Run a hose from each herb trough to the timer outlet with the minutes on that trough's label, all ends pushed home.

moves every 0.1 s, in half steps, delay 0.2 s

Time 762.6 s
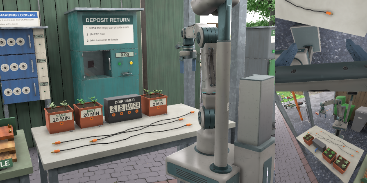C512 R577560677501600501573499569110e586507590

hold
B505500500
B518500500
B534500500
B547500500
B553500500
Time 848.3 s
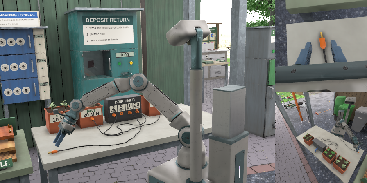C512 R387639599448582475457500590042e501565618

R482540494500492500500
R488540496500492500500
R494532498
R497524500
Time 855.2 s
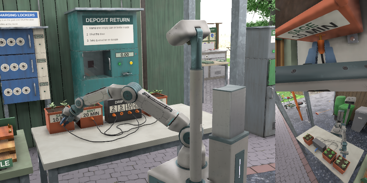C512 R376637677433568532574556536014e490578619

R486500527
R485500528
R484500533502500504500
R486500530
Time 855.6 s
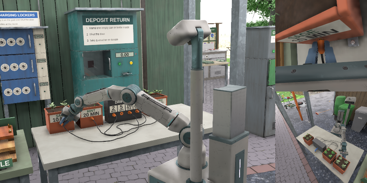C512 R375637679434569530575556536014e489582621

hold
R487500525
R489500526
hold
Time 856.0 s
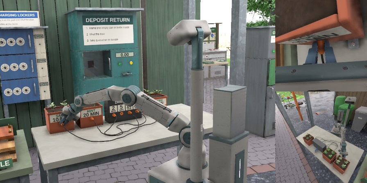C512 R374637680434570529575556536014e489582622

R490500520
R495500514
R498500506
R502500501
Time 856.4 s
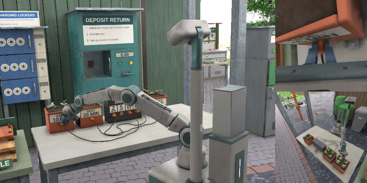C512 R374637680434569529574556536014e489581622

R503500500
R503500500
hold
R503500500
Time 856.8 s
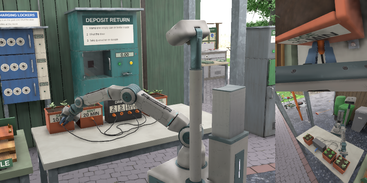C512 R374637680433567531574557536014e490580621

hold
R502500497
hold
R503500495
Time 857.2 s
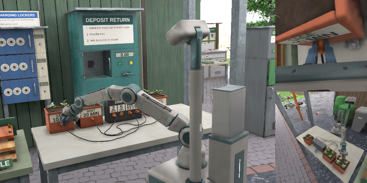C512 R374637680433567531574557536014e490580621

hold
hold
R501498498500500500500 B500500500
hold
hold
hold
R500498500
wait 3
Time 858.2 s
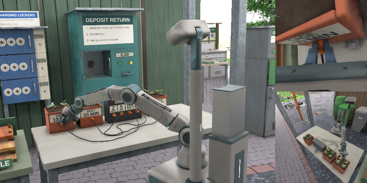C512 R374637680433567532574557536014e490580621

R500500500500500500519
hold
hold
hold
R502496497
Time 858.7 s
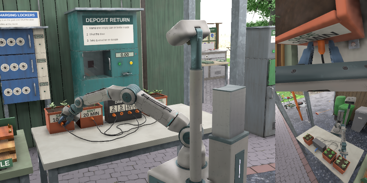C512 R374637680433567532574557536033e490580621

R509484484
R516468470501500496500
R521454456505500486500
R522446452512500476518
R523446450515500469500
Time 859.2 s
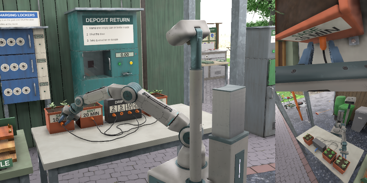C512 R376634677434568532575556536033e491576618

R523446453516500467521
R522448455517500466500
R522448455517500466517
R520452455515500464500
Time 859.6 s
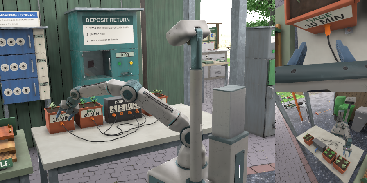C512 R381621666450577540585534541068e490573604

R520452455516500467517
R520454455512500472500
R520456458509500480508
R516466470
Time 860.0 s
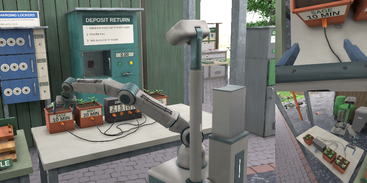C512 R385612657467582548589510544102e487576601

R512478479
R507488490
hold
hold
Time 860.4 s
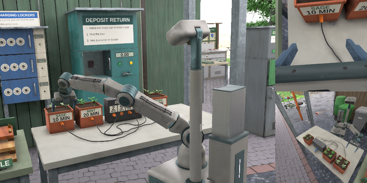C512 R389605651475582551590500544110e486577598

hold
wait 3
R501498498
hold
hold
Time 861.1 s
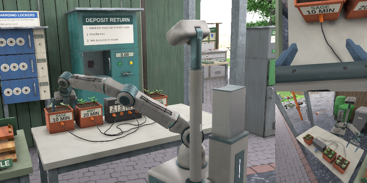C512 R389604650475582551590500544110e486576597

hold
hold
R500500500
hold
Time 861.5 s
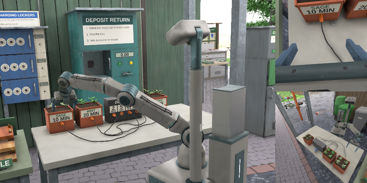C512 R389604650475582551590500544110e486576597

hold
hold
hold
hold
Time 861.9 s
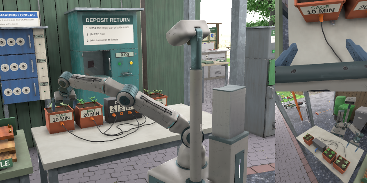C512 R389604650475582551590500544110e486576597

hold
hold
hold
hold
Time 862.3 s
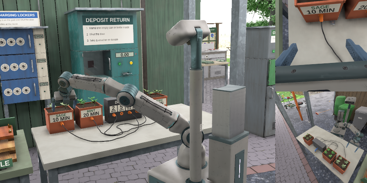C512 R389604650475582551590500544110e486576597

hold
hold
hold
hold
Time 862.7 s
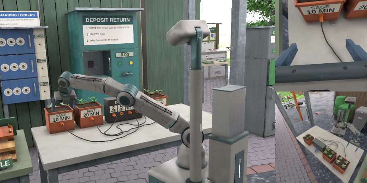C512 R389604650475582551590500544110e486576597

done
